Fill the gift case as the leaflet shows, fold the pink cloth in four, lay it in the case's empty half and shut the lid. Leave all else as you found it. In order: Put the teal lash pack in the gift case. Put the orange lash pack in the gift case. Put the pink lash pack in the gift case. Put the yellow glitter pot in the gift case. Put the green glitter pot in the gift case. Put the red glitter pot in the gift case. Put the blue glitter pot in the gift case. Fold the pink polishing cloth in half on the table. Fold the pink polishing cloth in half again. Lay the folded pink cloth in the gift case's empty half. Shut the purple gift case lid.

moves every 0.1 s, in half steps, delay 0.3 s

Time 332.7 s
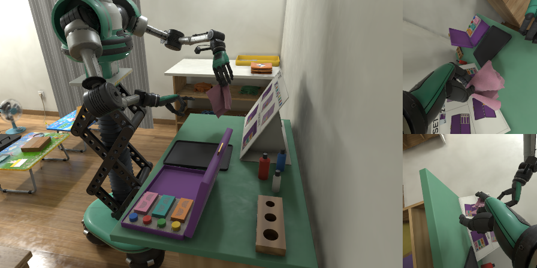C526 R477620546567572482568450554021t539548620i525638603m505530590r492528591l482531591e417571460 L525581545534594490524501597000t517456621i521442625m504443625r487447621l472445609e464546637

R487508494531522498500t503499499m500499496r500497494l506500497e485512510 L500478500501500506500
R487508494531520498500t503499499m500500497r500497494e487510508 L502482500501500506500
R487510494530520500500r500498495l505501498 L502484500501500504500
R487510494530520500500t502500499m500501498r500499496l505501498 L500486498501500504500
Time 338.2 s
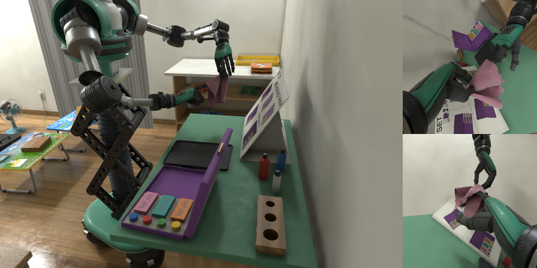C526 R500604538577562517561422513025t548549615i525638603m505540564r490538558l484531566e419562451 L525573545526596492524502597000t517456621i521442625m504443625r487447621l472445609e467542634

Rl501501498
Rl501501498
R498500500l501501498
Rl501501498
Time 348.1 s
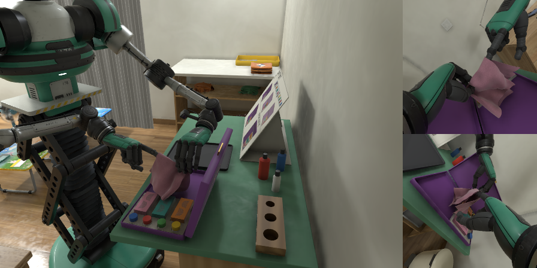C526 R448617424519589458597476494025t548549615i525638603m505540564r490538558l479538554e358565384 L485612419481586453545550574000t517456621i521442625m504443625r487447621l472445609e456566522

R512520534490494513500e537510527 L515526538498500500500
R514520532492494513500 L513528538500498498500
R514520532493494511500 L513526538501498496500
R514522534493494511500 L513524538501500496500
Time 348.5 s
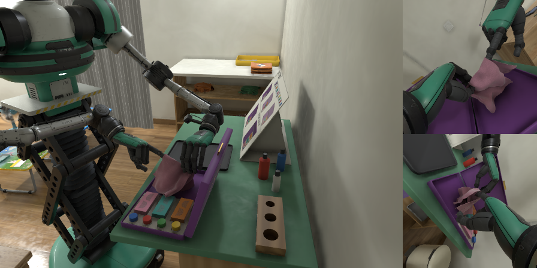C526 R450622431512587452599486499025t548549615i525638603m505540564r490538558l479538554e367568390 L488618428481584450545553572000t517456621i521442625m504443625r487447621l472445609e455568525

R514522534493496511500 L513524538e504496517
R512518530495496509500 L514522534502498498500e504496515
R511514526495496507500 L511518528502498496500
R508510519497496506500 L507514521
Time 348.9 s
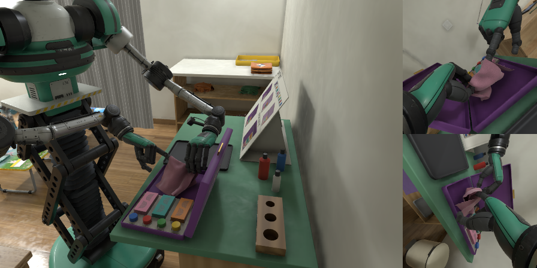C526 R453626438507584447600495504025t548549615i525638603m505540564r490538558l479538554e374571397 L491624436484585450545552573000t517456621i521442625m504443625r487447621l472445609e455568529

hold
hold
R500500500500500500500
L500500500
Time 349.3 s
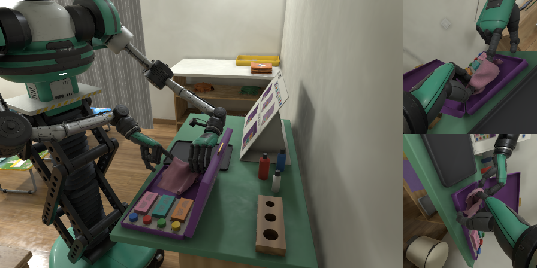C526 R455629442503583444600500506025t548549615i525638603m505540564r490538558l479538554e377571401 L493628442486586451545550574000t517456621i521442625m504443625r487447621l472445609e455568531

hold
R500496500 L500498500
R497490496502502496500 L497486496502500498500
R495482493507504491500 L495474489506502499500
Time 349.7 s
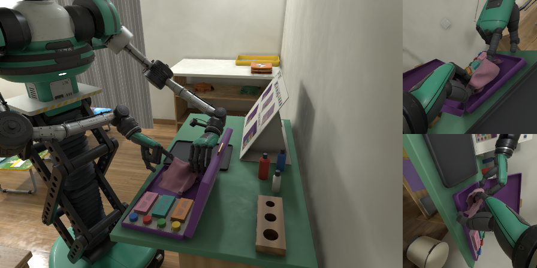C526 R455629442503583444600500506025t548549615i525638603m505540564r490538558l479538554e377571401 L493628442486586451545550574000t517456621i521442625m504443625r487447621l472445609e455568531

R493476491512506483500 L494466485510502499500
R493472489513508479500 L494458483512502498500
R493470489515510480500 L492452483513502496500
R493468489515510478500e475494477 L492450481512502498500
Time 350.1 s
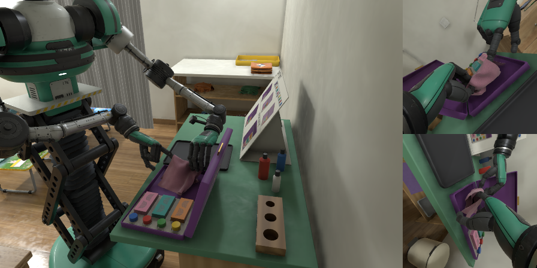C526 R454626442508585448600493504025t548549615i525638603m505540564r490538558l479538554e374571399 L493623440486588455546546575000t517456621i521442625m504443625r487447621l472445609e456567532

R494468485515510478500 L491450477514502498500
R494468481517510478500 L490452470514502498500
R491470473519510478500 L487454462512502498500
R488470464521508480500 L484454454510502499500
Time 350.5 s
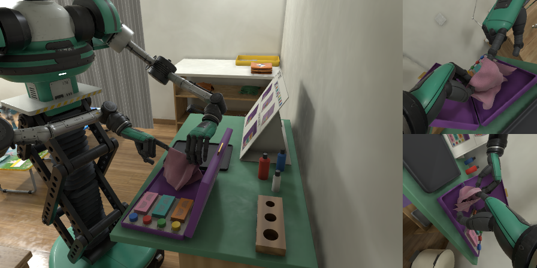C526 R453619439518589458597477495025t548549615i525638603m505540564r490538558l479538554e368570393 L491613436487592464548537579000t517456621i521442625m504443625r487447621l472445609e459563534

R487470458521506480500 L481456447510502499500
R487470456521506478500 L481458445512502500500e518474458
R487470456521506478500 L483460445512500498500e516472454
R487472456521506480500 L483460445510500497500e510474451
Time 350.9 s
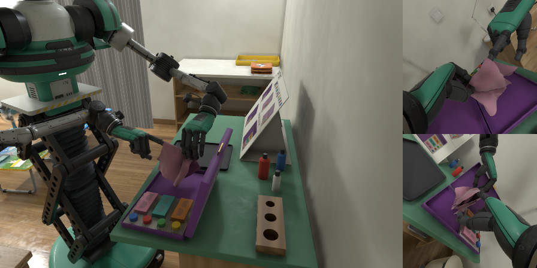C526 R452613433530591470592464484025t548549615i525638603m505540564r490538558l479538554e358568386 L488603427488595472550530581000t517456621i521442625m504443625r487447621l472445609e462559527

R488474454522506483500 L481466441506502501500e503478446
R486482452524506485500 L480476439502502502500
R485490448524506487500e449462471 L478486435495500505500
R483496443524504489500 L478494433489500507500
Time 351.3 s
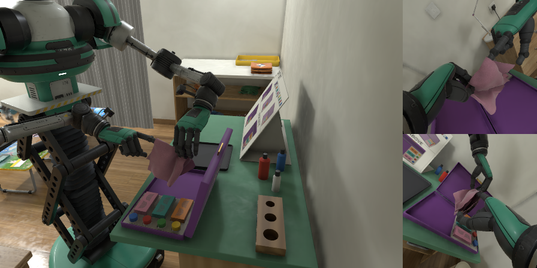C526 R449607423542589484585455474025t548549615i525638603m505540564r490538558l479538554e346562379 L484595415488597480551523583000t517456621i521442625m504443625r487447621l472445609e465553516

R481498443523504491500 L479500431487500506500
R481500443525504493500 L481502431487498506500
R483498445525502493500 L480502433487498506500
R482498449523502493500 L482500437487500506500
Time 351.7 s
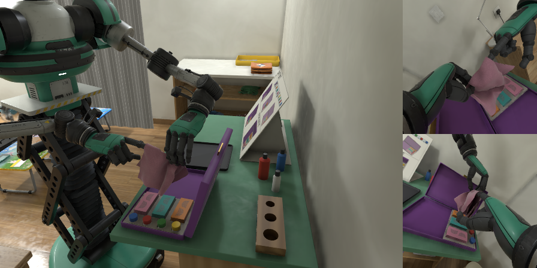C526 R446605412549587498580454462025t548549615i525638603m505540564r490538558l479538554e335554374 L479594400484595475550530581000t517456621i521442625m504443625r487447621l472445609e462552503

R485498458517502494500 L484500450489500505500
R490500468513502496500 L488502464494500503500
R496498485 L496500481496498501500
R499498496 L499498494
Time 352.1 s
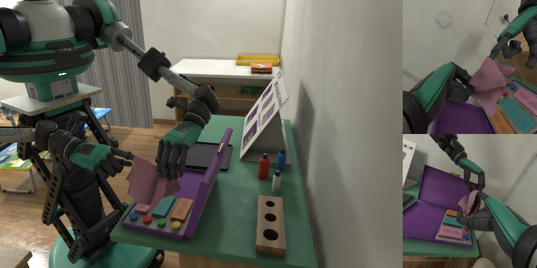C526 R443605402553584511578458453025t548549615i525638603m505540564r490538558l479538554e326547372 L475594386479592467548539578000t517456621i521442625m504443625r487447621l472445609e456548489

hold
hold
hold
hold
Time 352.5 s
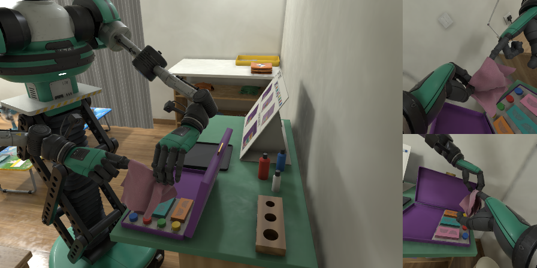C526 R442605399554583514577458452025t548549615i525638603m505540564r490538558l479538554e325545371 L474594383478591465548541578000t517456621i521442625m504443625r487447621l472445609e454547486

hold
hold
hold
hold
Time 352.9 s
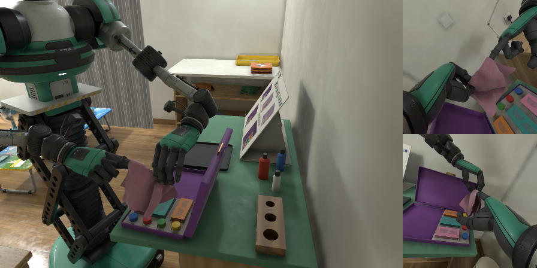C526 R442605399554583514577458452025t548549615i525638603m505540564r490538558l479538554e325545371 L474594383478591465548541578000t517456621i521442625m504443625r487447621l472445609e454547486

hold
hold
hold
hold
